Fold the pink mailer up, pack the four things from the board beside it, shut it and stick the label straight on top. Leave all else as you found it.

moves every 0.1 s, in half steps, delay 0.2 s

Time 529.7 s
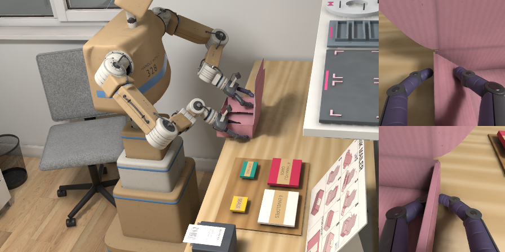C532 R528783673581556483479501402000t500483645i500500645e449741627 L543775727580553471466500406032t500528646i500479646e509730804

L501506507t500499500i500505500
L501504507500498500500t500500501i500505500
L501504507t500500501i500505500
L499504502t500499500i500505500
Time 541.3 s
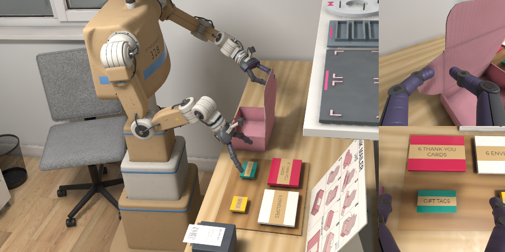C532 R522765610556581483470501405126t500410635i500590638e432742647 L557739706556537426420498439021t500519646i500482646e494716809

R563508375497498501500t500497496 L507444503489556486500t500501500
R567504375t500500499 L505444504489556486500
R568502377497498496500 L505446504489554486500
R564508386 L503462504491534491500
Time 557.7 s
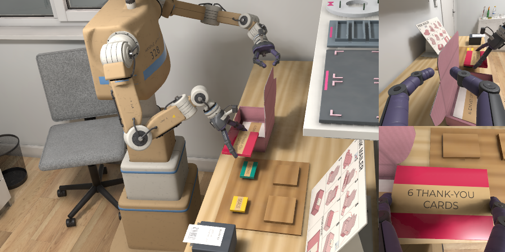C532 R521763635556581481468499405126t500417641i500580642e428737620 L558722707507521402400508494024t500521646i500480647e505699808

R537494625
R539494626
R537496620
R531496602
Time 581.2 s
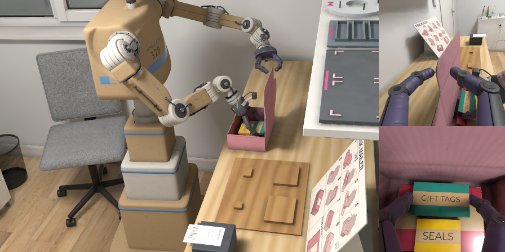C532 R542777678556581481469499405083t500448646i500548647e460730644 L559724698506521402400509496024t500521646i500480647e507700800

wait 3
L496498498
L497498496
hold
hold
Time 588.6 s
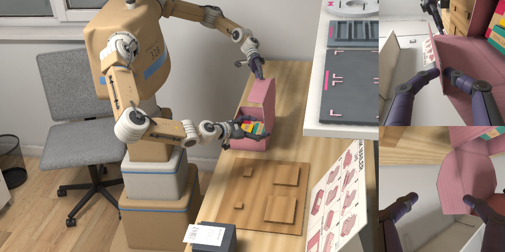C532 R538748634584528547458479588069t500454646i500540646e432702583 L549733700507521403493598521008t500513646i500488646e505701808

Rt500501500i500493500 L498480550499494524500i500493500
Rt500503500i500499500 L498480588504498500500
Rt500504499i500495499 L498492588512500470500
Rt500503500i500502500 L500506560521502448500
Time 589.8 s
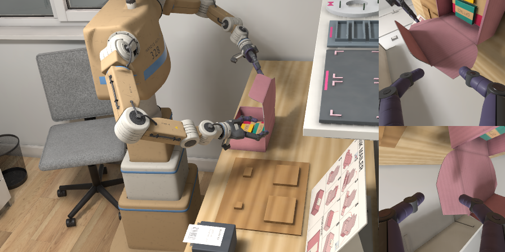C532 R538748634584528547458479588055t500464646i500535646e432702583 L551736721530538412531583546055t500536646i500464646e498694827

L507528512525500434500
L514528503523500438500
L535530477519500451500
L553530455512500466500
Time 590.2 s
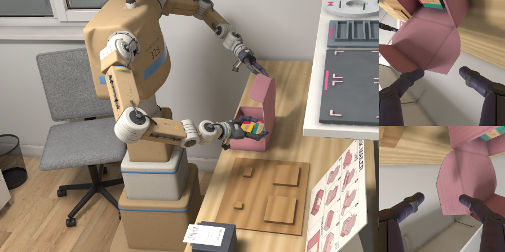C532 R538748634584528547458479588055t500464646i500535646e432702583 L553742724546536419563551558055t500536646i500464646e495697828

L541518462506500483500
hold
hold
hold
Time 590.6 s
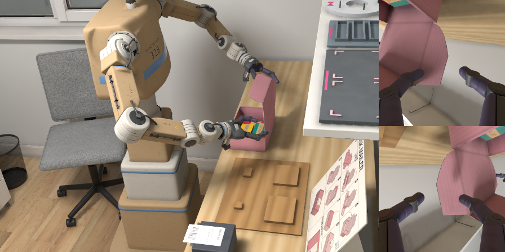C532 R538748634584528547458479588055t500464646i500535646e432702583 L561747718554531422574528562055t500536646i500464646e498704818

hold
hold
L499498502
L501498503
hold
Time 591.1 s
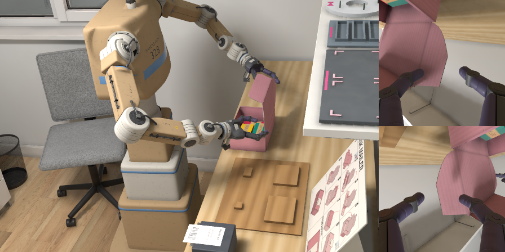C532 R538748634584528547458479588055t500464646i500535646e432702583 L561748717554531422574527562055t500536646i500464646e498704818

hold
hold
R514496518500496500500 L500498478501502498500e513500477
R530496535498492499500 L502498454500504496500e520504459
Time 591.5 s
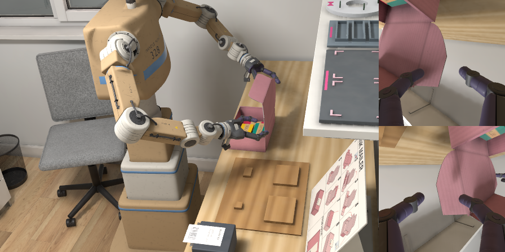C532 R538748634584528547458479588055t500464646i500535646e432702583 L562748718554531422574527562055t500536646i500464646e498704818

R539498548e548514521 L506498441
R532498549499502502500 L505498444500498500500
R512496539499516502500 L494496462499488502500
R493496528501528503500 L482496482500476504500
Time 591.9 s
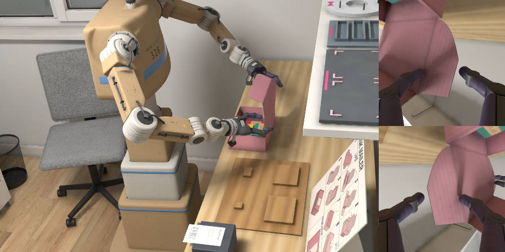C532 R544748641582528550455479587055t500464646i500535646e438705585 L563748708553530421575526561055t500536646i500464646e501705812

R481494515505538504500 L479494498497472510500
R478494509511546510500 L482492505496472518500
R479492507520550519500 L485492504491470522500
R481488511531550524500 L486490502487468527500
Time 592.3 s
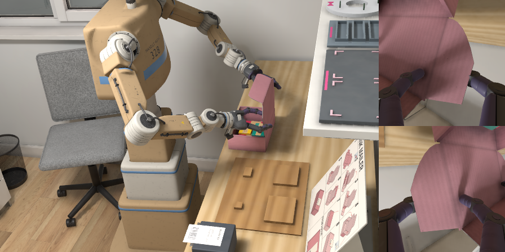C532 R543748645590530532475476594056t500464646i500536646e438709588 L561748705563533430563530571056t500536646i500464646e501708807

R482484514540552519500 L482490500481464531500i500501501
R482484518546550511500t500501500 L479486497474462530500
R480484528547544499500e506564565 L470486492465464521500e484536470
R476486535545534484500e496566573 L463486489455468511500e475544465
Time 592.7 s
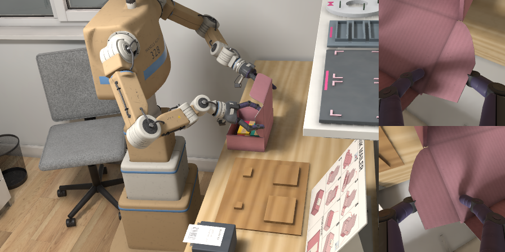C532 R540746647592539508512454588056t500463646i500536646e438717594 L558746705571539442538548579056t500536646i500464647e499712805

R475492533542518469500e476548550 L462492491446484501500
R480496524543504461500e464526520 L468494493440498495500t500499499
R485494513563498466500e464504492 L479494501429504508500
R489492504579496474500e470496483 L488492506424504523500
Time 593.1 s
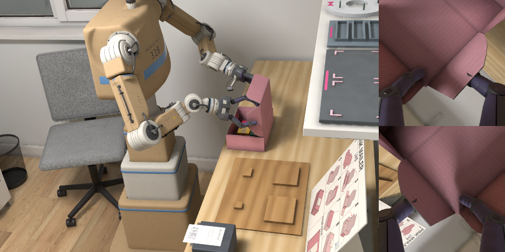C532 R536744652596527501519426565056t500464646i500536646e436728606 L552744703578526443521574563055t500537646i500465647e494720800

R493492501558496486500t500502499 L495492506445504522500
Lt500498500
R497496501503498499500
hold
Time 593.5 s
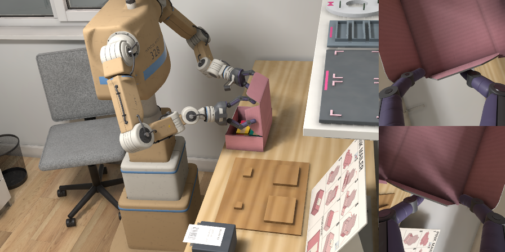C532 R534743653599510511506405529056t500463646i500536646e430728604 L550743703575509434512596527055t500537645i500465647e487725803

R499496502501500498500 L498496499
Lt500499501
Rt500502500
hold
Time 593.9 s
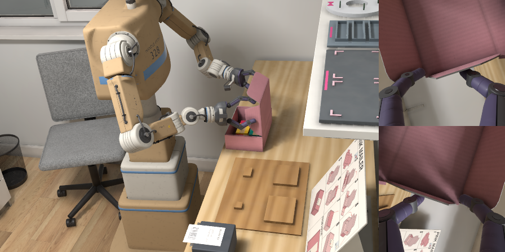C532 R534743653599509511505404529056t500464645i500536646e430728603 L550743703575509434512596526055t500536646i500465647e487725803

Rt500502501 Lt500498500
R497496492529494501500 L503496508477506515500
R498496477572486499500 L510494520442514543500
R501498470598480508500 L516498526425520564500
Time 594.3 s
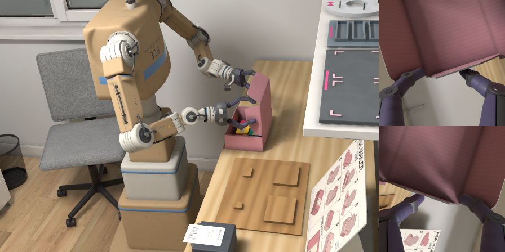C532 R534743653599509512505404527056t500464646i500536646e430728604 L550743703575509434512596525055t500536647i500465647e487725803

R505500471599476521500 L521502521433524574500e509476536
R512500479579476538500 L522502510458526577500e533456529
R520502487554476553500 L522500500486526575500t500499499
R522498500520472559500t500499499 L519498489518528560500t500500499
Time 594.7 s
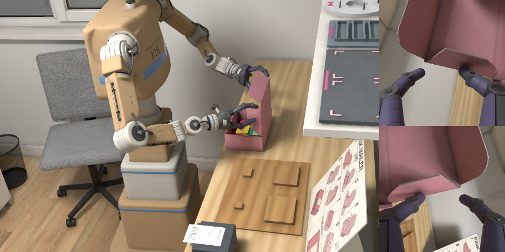C532 R535743648595506530517407466054t500466646i500536646e427721595 L553743707562506421468593481053t500535646i500465647e487723810

R521494508487466558500 L514496480546534538500t500501500
R516492512461458543500t500498500 L505494480559542511500t500502500
R508492515447452521500t500498500 L496492480555548487500t500503500
R501494516459460507500t500498500 L491494487538540481500t500502500
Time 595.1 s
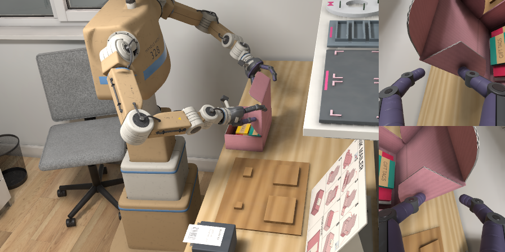C532 R539744648582533547553424462053t500466646i500536646e435707586 L557744705541532415436577498052t500534645i500465647e499708812

R497496512479478501500t500498500 Lt500502501
L496496500505506498500
hold
R498496504t500500501
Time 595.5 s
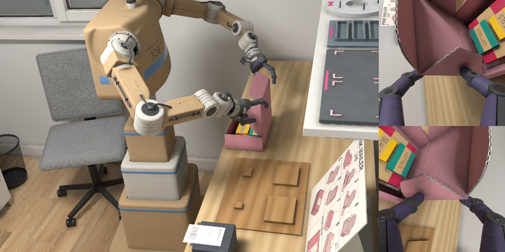C532 R540744650565553554564423498056t500463646i500536646e445698585 L556744702523553419446577535055t500537646i500465647e508695805

L497498501t500499500
hold
hold
R500498504 L496498500t500499500
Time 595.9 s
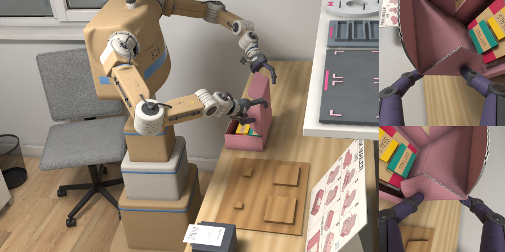C532 R540743650565554554564424499056t500463646i500536646e446698585 L556743702523554419446576535056t500537646i500465647e508695805

hold
R498498504t500501500 Lt500499500
hold
hold
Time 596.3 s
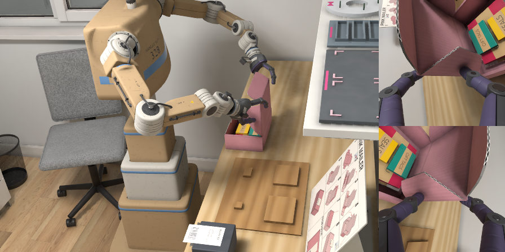C532 R540744651565554554564424499056t500463646i500536646e446698585 L556744702523554419446576535055t500536646i500465647e508695805

R484500515491502500500 L481498502505500494500t500499499
R471502524482502496500t500501499 L464502505510500485500
R460506527479494479500 L454508509503506470500
R455514525482486460500e454522493 L452514512492514456500e472532540
R451524523482484449500 L449524513485516448500i500500499e459550543
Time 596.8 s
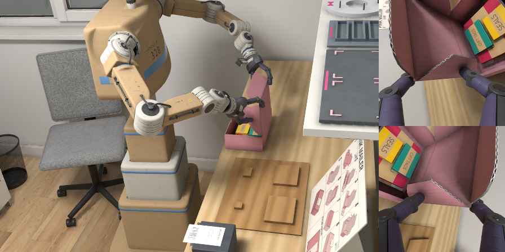C532 R537744653566556550564423503055t500464646i500536646e445699585 L552744702525556421450577538054t500536646i500465647e508695806

R451532519485486444500 L451530514480514446500e451562536
R453538515483484443500 L455538516480514446500t500500501
R459542511481482444500t500499500 L459542516481516444500
R469542509480482450500i500499500 L469542514487518449500
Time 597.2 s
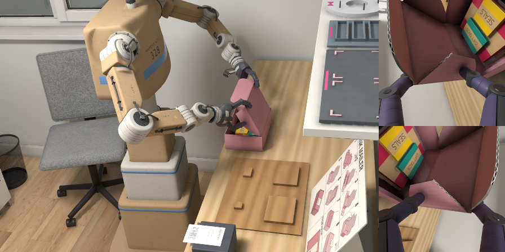C532 R528748657576540551535408518055t500465645i500536646e434705584 L543748704533540414482592535055t500536645i500465647e500704815

R475538510479484461500t500499501i500498500 L475538510491518458500
R485528508478490476500t500500501 L487522505495510473500
R495516506477496487500 L494506504
R499510506478500494500 L504488515
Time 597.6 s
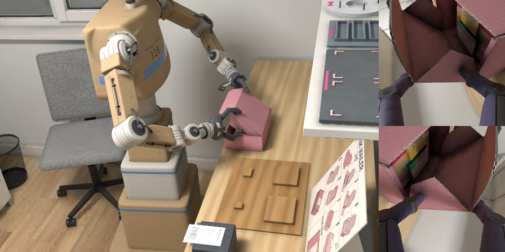C532 R521757659579520558497407536056t500464646i500536647e428713588 L536757707532519407522594526055t500536646i500464646e492714816

R499506506481500498500i500498500 L511472528501500507500
R500502504487500498500 L509452531503496535500
L502436528504490564500e518434544
Ri500497500 L497430525507486581500e523424540
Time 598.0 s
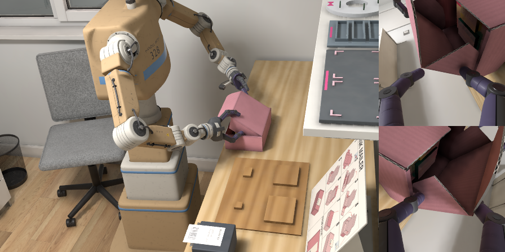C532 R521759660580523556493412547056t500464646i500536647e429714589 L537755709532518407523594526055t500536646i500464646e492713818

L497430525507486586500e525422530
L497430525507486586500
L498434523508486580500
L499456515506492552500
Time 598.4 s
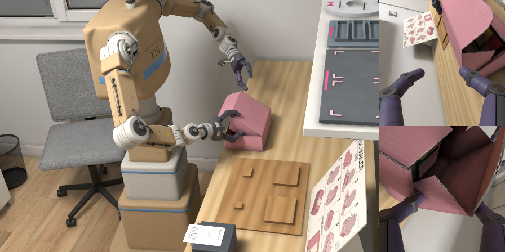C532 R521760660580524555492413549055t500464646i500536647e429714589 L537741715525538411465589528055t500536646i500464646e496699826

L499482506
hold
L497498501500500500500
Rt500499499
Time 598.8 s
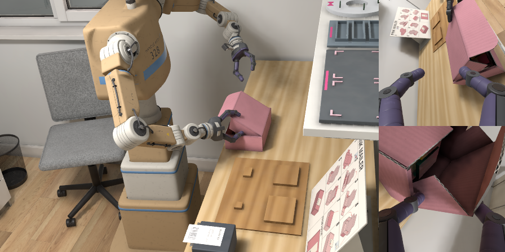C532 R521760660580524555493413549055t500464646i500536647e429714589 L536734718516547413438573528055t500536646i500464646e498690827

hold
L495498496502498505500
R500498500503500504500 L481500475508486535500
R503498499508502506500 L464502451517472566500
R504500497510502507500t500500501 L454506433523464582500
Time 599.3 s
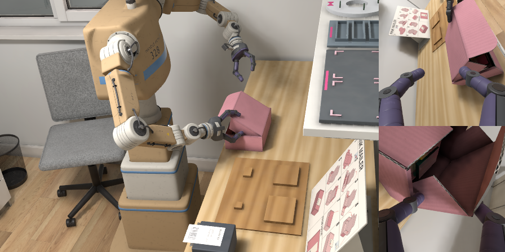C532 R521760660580524555493413549055t500464645i500535647e429714589 L536735717516549414434570528055t500536646i500464646e499690827

R504500497511502505500 L450508425522466579500e552480403
R503502499510504507500t500498501 L448506410516474559500
R500502500508504506500 L450510405509486531500
R499502502505502503500 L460536418505494513500
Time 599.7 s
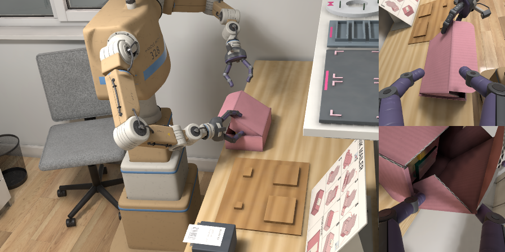C532 R522760659580524555498410543052t500466646i500535647e429714589 L527737703504565424404522514055t500536646i500464646e508688812

Rt500495501 L472562442501502498500
L488568465500522473500
Rt500493501i500500499 L501558476499542451500
L508548484499546446500
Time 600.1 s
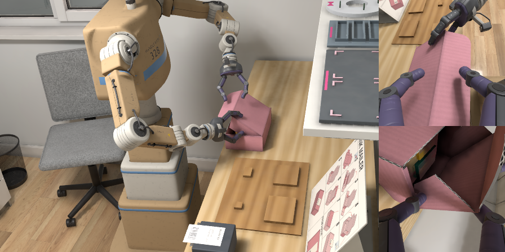C532 R522760659580524555500408540051t500467646i500534647e429714589 L520746687501567426402515513055t500536646i500464646e511692794

Rt500493501i500501500 L511542487498536459500e500504478
Rt500492501 L516536494499514484500
Ri500501501 L521532499499494506500
Rt500492500 L515528505499480520500
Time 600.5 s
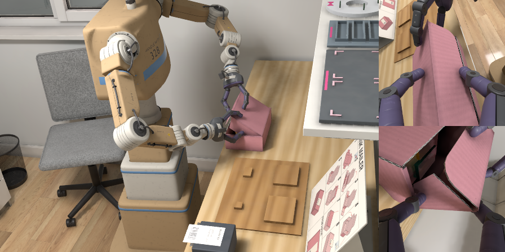C532 R522760659580524555500409540051t500467646i500534646e429714589 L521755684501567426418543538055t500536646i500464646e511695789

Rt500491500 L509522509500478522500t500500499
L500516509501480521500
Rt500491501 L492510512500482518500
Rt500491501 L482504514501484516500t500494500i500508500
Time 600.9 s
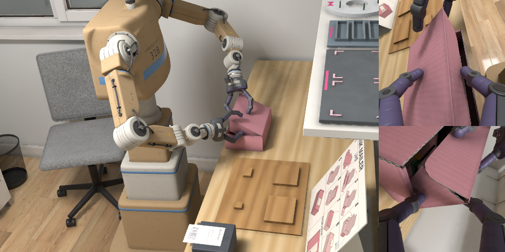C532 R522760659580524555500408540053t500466646i500535647e429714589 L524761683501567426411535530058t500537646i500463646e510699787

Rt500490501 L477498515500488513500t500493499i500512499
L480498513
hold
Rt500490501 L494500504t500504501i500503500
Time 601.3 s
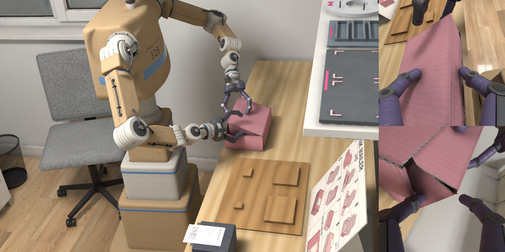C532 R522759659580524555500408540054t500465646i500535647e429714589 L522762685502567425405525520056t500533645i500461647e508701790

Li500503500
R496504498t500489501 Li500504500
R490496480
R479486456 L496500503503498504500i500506499
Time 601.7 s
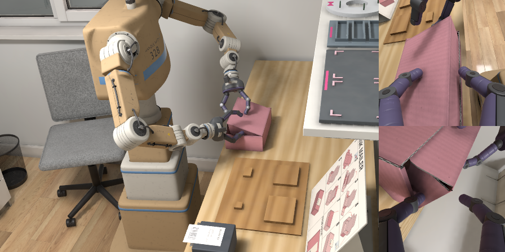C532 R522759659580524555500409540054t500465646i500535647e429714589 L521762686502567425405525520058t500535646i500461647e508702791

R470474439 L498504499505490513500i500506499
R466464432500500500500t500493500 L497508496507482521500i500506499
R464460436t500504500 L484510501505480522500i500505500
R466462441t500508499 L468512507502482519500
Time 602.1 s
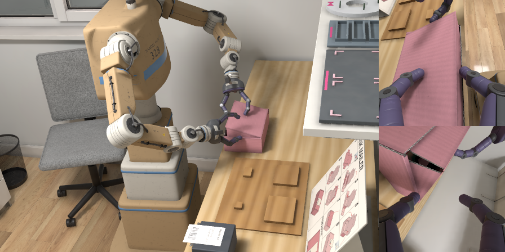C532 R518756650580525555500408540064t500455647i500535647e425709585 L521763685501568427403519516055t500536646i500464646e508702790

R480474464t500508499 L463514511501486516500
R490488488 L467514508500488513500i500502500
R497496501 L477514507500492509500e494510504
L487512505500496504500
